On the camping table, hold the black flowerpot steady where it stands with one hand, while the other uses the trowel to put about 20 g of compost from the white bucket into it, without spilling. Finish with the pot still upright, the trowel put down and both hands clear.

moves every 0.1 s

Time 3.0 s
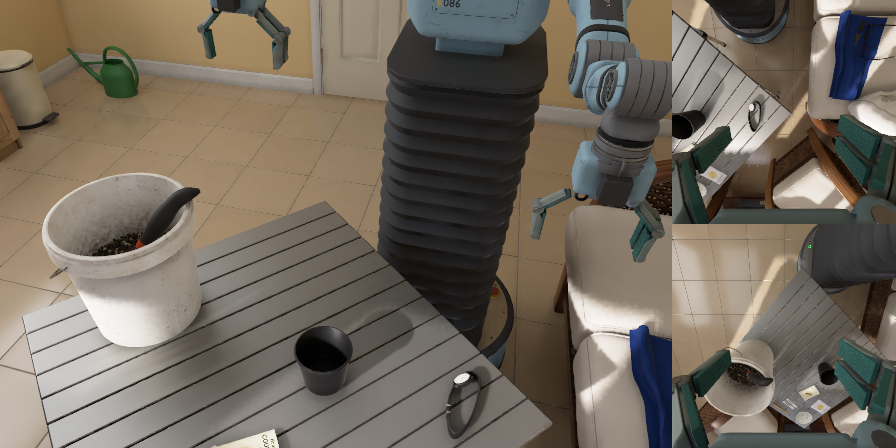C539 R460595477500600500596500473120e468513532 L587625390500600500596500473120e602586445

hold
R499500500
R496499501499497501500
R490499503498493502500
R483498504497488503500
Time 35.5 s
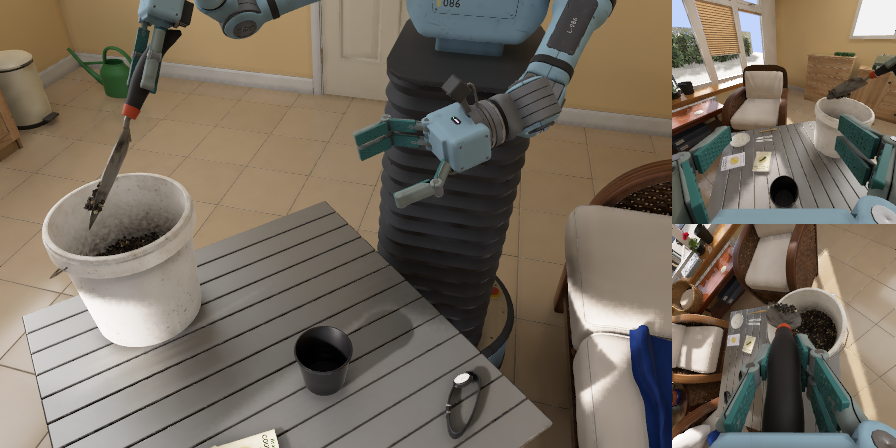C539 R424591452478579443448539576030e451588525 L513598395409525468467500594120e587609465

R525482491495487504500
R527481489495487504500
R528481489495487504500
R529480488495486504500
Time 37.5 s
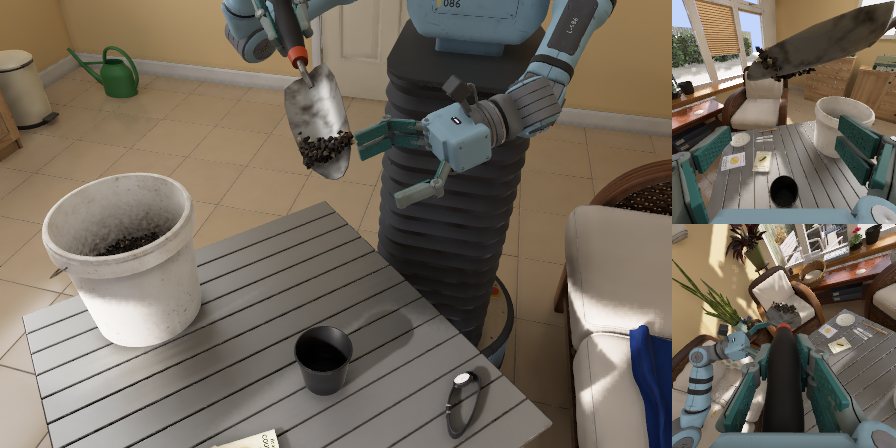C539 R486567435532546417411544490030e459594508 L514598395409525467466500594120e587609465

R512498497497495499500
R506498499
R502499500499499500500
hold
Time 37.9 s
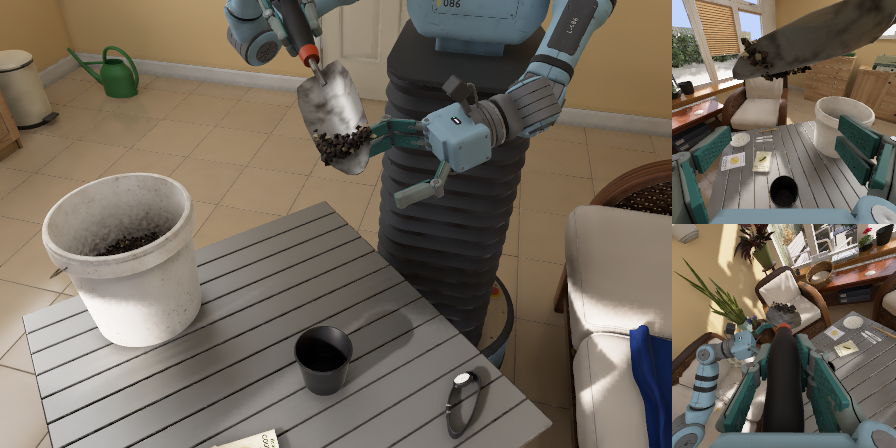C539 R488566435535544417411544486030e460595507 L514598395409525468466500594120e587609465

hold
hold
hold
hold
hold
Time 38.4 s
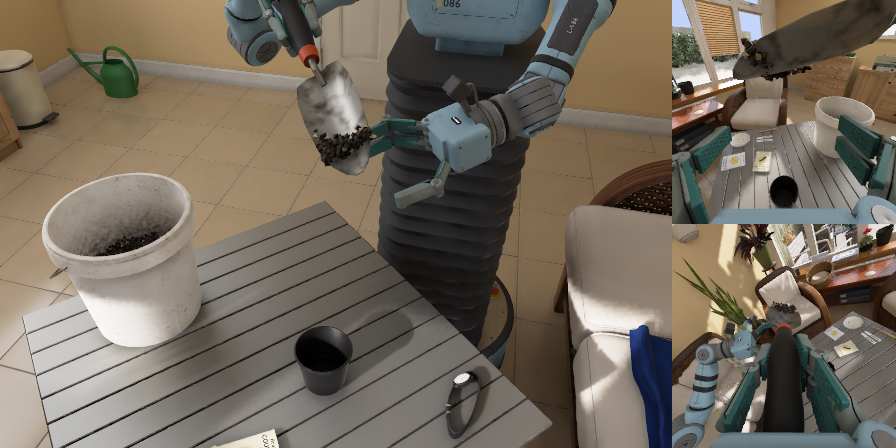C539 R488566435535544417411544486030e460595507 L514598395409525468466500594120e587609465

R501501501 L500502501
R501505501e500506501 L500505501e500506501
R500509501e500510500 L500509501e500511500
R500513500e500514499 L501513500e500515499
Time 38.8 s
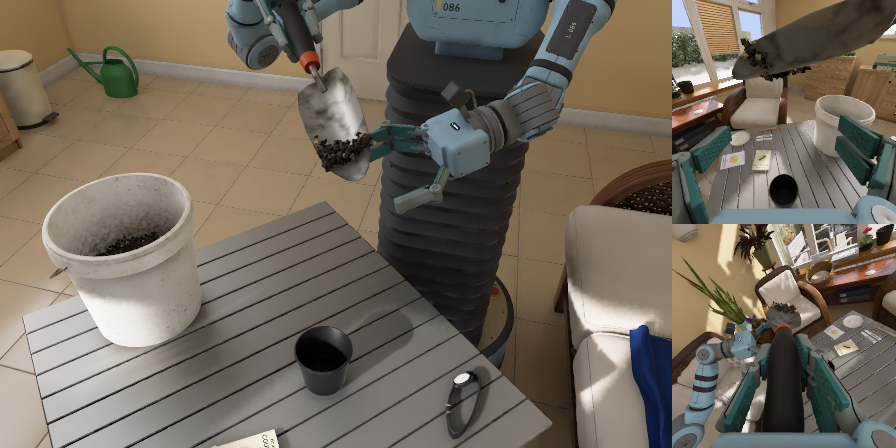C539 R488569435535544417411544486030e460597508 L514601396409525468466500594120e587611465

R500516500e500517499 L500517500e500518500
R501520500e500521500 L500521500e500521500
R500523500e499523502 L500524500e500523501
R500527500e499525505 L501526500e501524501
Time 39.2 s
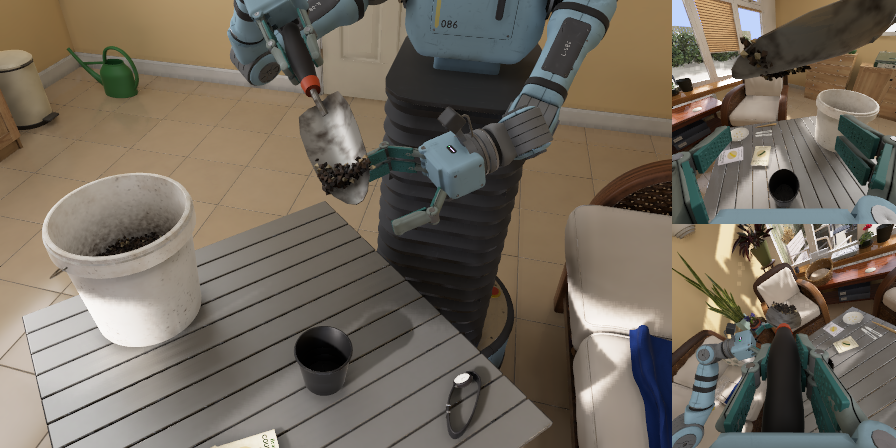C539 R488579435535544417411544486030e460606508 L513611395409525468466500594120e587619465

R500524501e499524503 L501524500e501523501
R500522501e500522501 L500522500e500523500
R500522501e500522500 L500522500e500523500
R501522500e500523500 L500523501e500523500
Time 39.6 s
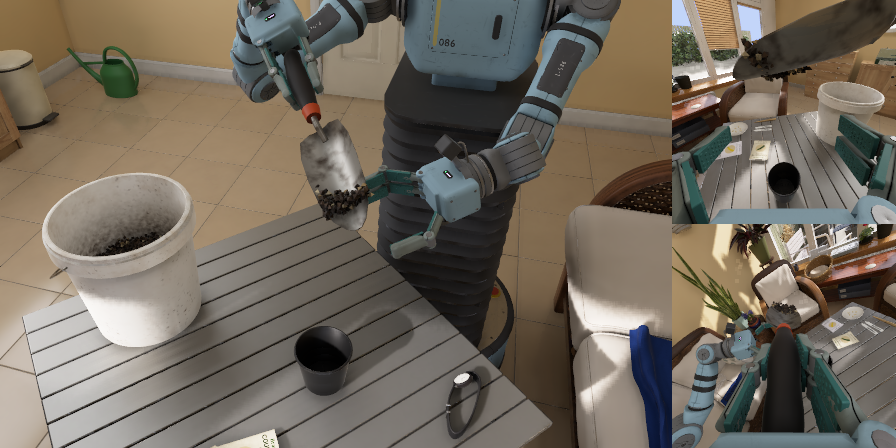C539 R488589435535544417411544486030e460615509 L513620395409525468466500594120e587629465

R501522500e500522500 L501522501e500523501
R500520500e500521500 L501520500e500522500
R500520501e500521500 L500521500e500522500
R500522501e500522500 L500523500e500523500
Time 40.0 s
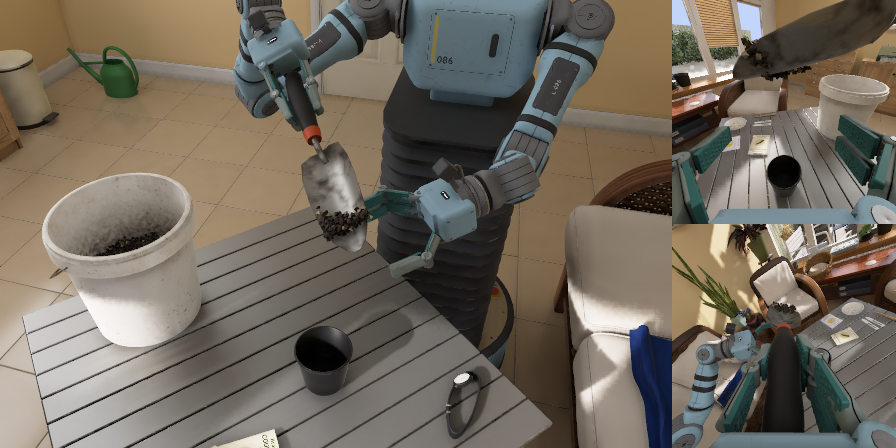C539 R488597435535544417411544486030e460624509 L514630396409525468466500594120e587638465

R501524500e500524501 L500524500e500524500
R501522500e500523500 L501522500e500523500
R500521500e500522501 L500522500e500522500
R500521501e499522501 L500522501e500523500
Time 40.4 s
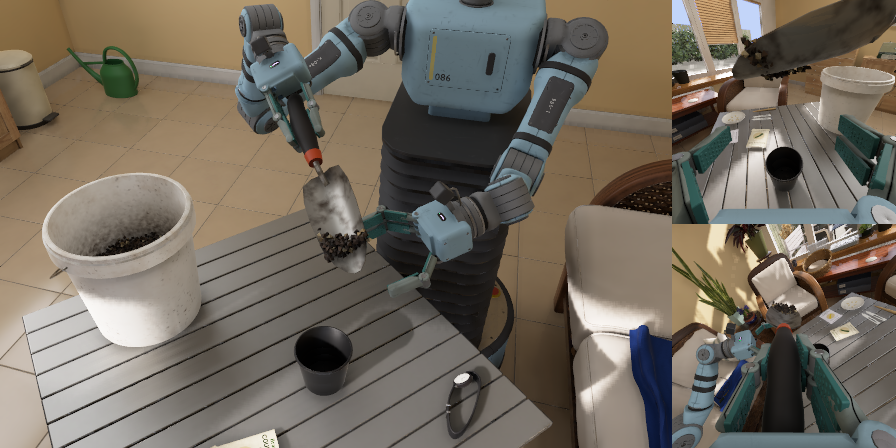C539 R488607435535544417411544486030e460634509 L514639395409525468466500594120e587647465

R500522501e500523501 L500522501e500523500
R501523501e500524501 L501523500e500524500
R501522500e500523500 L501522500e500523500
R500522500e500523500 L500523500e500523500
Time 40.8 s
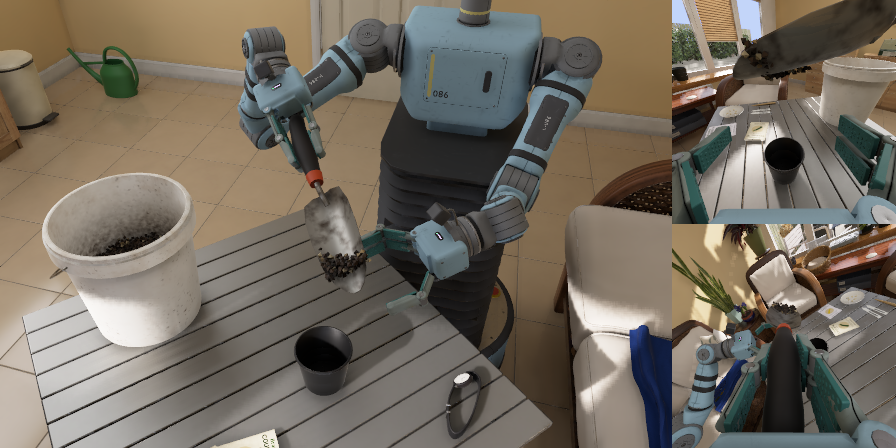C539 R488616435535544417411544486030e460644509 L514648395409525467466500594120e587657465

R500522500e500523500 L500522500e500523500
R500523500e500524501 L500523501e500524500
R501522500e500523501 L501522500e500523500
R501522501e500522501 L500522500e500522500
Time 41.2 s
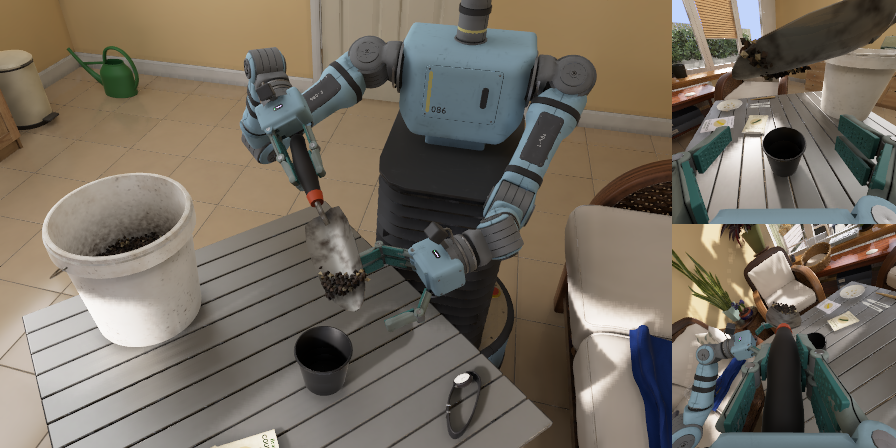C539 R488626435535544417411544486030e460653509 L514658395409525468466500594120e587666465

R500521501e500522500 L500522500e500523500
R500523500e500524500 L500523501e500524500
R500522500e500523500 L500523501e500524500
R501523500e500524501 L500523500e500523500
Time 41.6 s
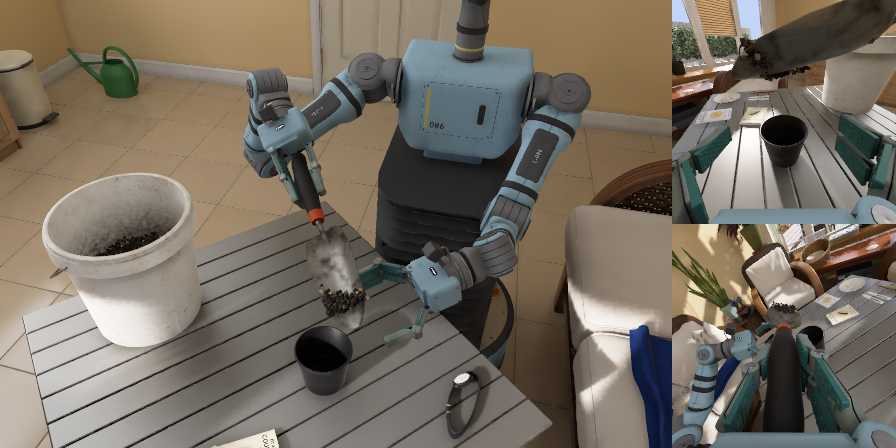C539 R488634435535544417411544486030e460662509 L513666396409525468466500594120e587676465

R500522501e500522501 L501522500e500523500
R500522500e500523500 L501522500e500523500
R500520500e500522499 L501521500e500523500
R501516500e500518496 L500516500e499520499
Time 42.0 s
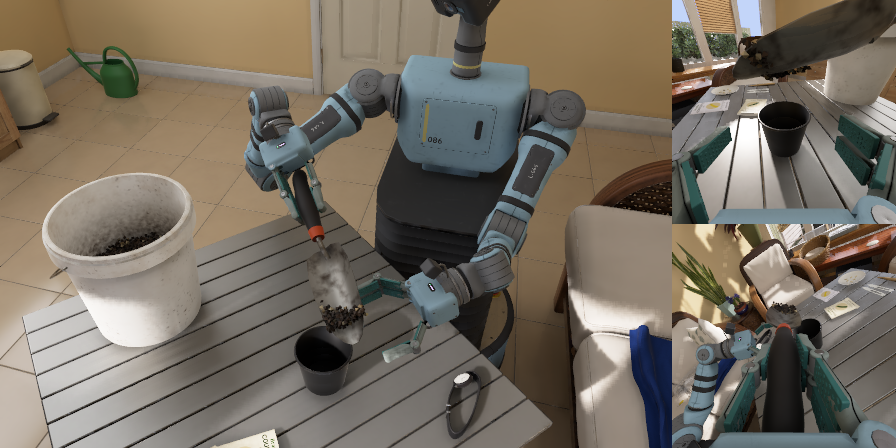C539 R488644435535544417411544486030e460672508 L514676395409525467466500594120e587685465

R501512501e500515497 L500512500e499516499
R501508501e500510499 L500508501e500511500
R500503500 L500504501
hold
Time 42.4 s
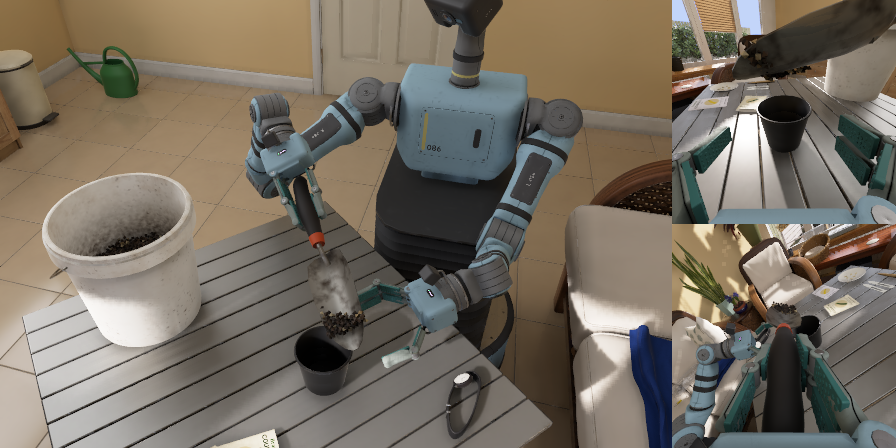C539 R488647435535544417411544486030e460676507 L514679396409525467466500594120e586690465

hold
hold
L500501500
L498502499
L496505499
